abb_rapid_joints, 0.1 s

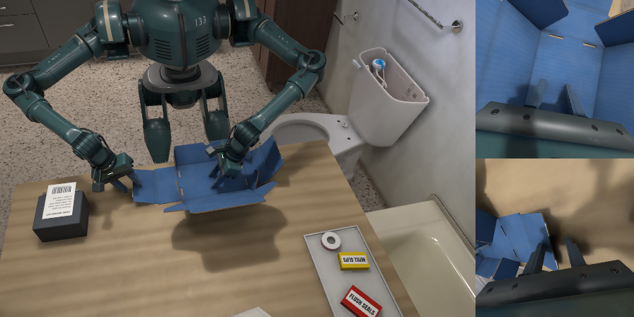R joints 65 58 -74 100 -87 72 38, 458 -225 24, 2 38 -93, -1 -93 -38, 40. L joints 87 30 -105 90 -75 50 -39, 483 28 18, -1 -47 -88, -100 2 0, 36. Torso joints 354. Base. Camera 1167 -98 924, -63 19 -75, 24 97 4
T_ROB_R: MoveAbsJ [64.5,58.0,-73.5,99.6,-86.8,72.3,37.9], vmax, fine, tool0;
T_ROB_R: g_MoveTo 40.4;
T_ROB_L: MoveAbsJ [86.9,29.6,-105.3,89.7,-74.9,50.1,-39.1], vmax, fine, tool0;
T_ROB_L: g_MoveTo 35.6;
Set_torso [354.0];
Set_base [0.0,0.0,0.0];

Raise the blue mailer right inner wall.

T_ROB_R: MoveAbsJ [63.9,57.7,-73.1,98.9,-85.6,71.4,37.0], vmax, fine, tool0;
T_ROB_R: g_MoveTo 40.0;
T_ROB_L: MoveAbsJ [85.6,28.7,-106.0,88.7,-75.6,49.1,-39.2], vmax, fine, tool0;
Set_torso [353.1];
Set_base [0.0,0.1,0.0];
